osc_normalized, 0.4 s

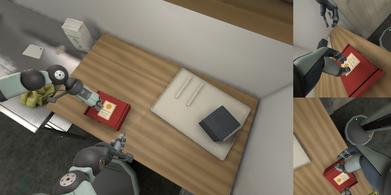R 389 -158 946, 80 -10 -59, -59 5 -81, 14, tips 12 26 104, 20 53 105, 5 53 105, -8 34 55. L 494 8 892, 0 -2 -100, 25 97 -2, 19, tips 12 -23 105, 20 -55 105, 6 -55 105, -8 -34 55. Base. Camera 362 -272 1522, 33 11 -94, 25 -97 -2

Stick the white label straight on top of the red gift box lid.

[0.000, 0.002, 0.000, 0.000, 0.000, 0.000, 0.65, 0.000, 0.000, 0.000, 0.000, 0.000, 0.000, 0.000, 0.000, 0.000, 0.000, 0.000, 0.000, 0.204, 0.370, 0.190, 0.024, -0.003, 0.700, 0.50, 0.000, 0.000, 0.000, 0.000, 0.000, 0.000, 0.000, 0.000, 0.000, 0.000, 0.000, 0.000, 0.000, 0.000, 0.000]
